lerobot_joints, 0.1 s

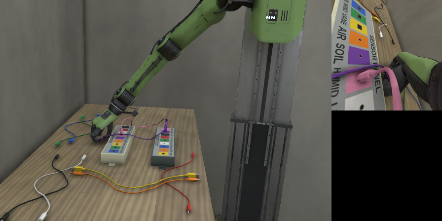R joints -28 47 41 6 53, 125 -678 10, -14 -27 -95, 88 -48 1, 14, tips 18 26 106, 17 68 108, 6 43 74, -10 40 66. Torso joints 934. Base. Camera 1391 -85 543, -94 -22 -27, -24 97 4
{"j1.pos": -28.1, "j2.pos": 46.7, "j3.pos": 40.7, "j4.pos": 5.7, "j5.pos": 52.6, "grip.pos": 15, "thumb_x.pos": 17.5, "thumb_y.pos": 26.0, "thumb_z.pos": 106.4, "index_x.pos": 17.4, "index_y.pos": 67.6, "index_z.pos": 107.7, "middle_x.pos": 6.1, "middle_y.pos": 43.2, "middle_z.pos": 74.4, "ring_x.pos": -9.8, "ring_y.pos": 39.8, "ring_z.pos": 66.3, "t1.pos": 934.3, "forward.pos": 0.0, "left.pos": 0.0, "turn_left.pos": 0.0}

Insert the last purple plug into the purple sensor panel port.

{"j1.pos": -27.0, "j2.pos": 46.3, "j3.pos": 39.4, "j4.pos": 5.9, "j5.pos": 51.9, "grip.pos": 15, "thumb_x.pos": 17.6, "thumb_y.pos": 25.3, "thumb_z.pos": 106.1, "index_x.pos": 17.4, "index_y.pos": 67.5, "index_z.pos": 107.7, "middle_x.pos": 6.1, "middle_y.pos": 42.8, "middle_z.pos": 74.4, "ring_x.pos": -9.8, "ring_y.pos": 39.8, "ring_z.pos": 66.2, "t1.pos": 934.2, "forward.pos": -0.2, "left.pos": 0.0, "turn_left.pos": 0.0}
